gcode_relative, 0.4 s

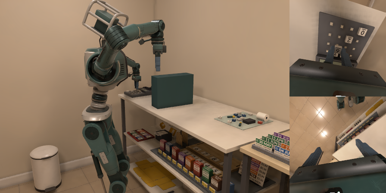R 343 -237 397, 0 0 -100, 0 100 0, 110. L 180 772 74, -1 0 -100, -49 87 1, 21. Base. Camera 292 -1511 562, -1 97 -24, 100 1 -2

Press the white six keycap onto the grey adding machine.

T2 G91 G1 X0.1 Y0.7 Z-4.0 A-0.1 B0.2 C0.2 S11.8
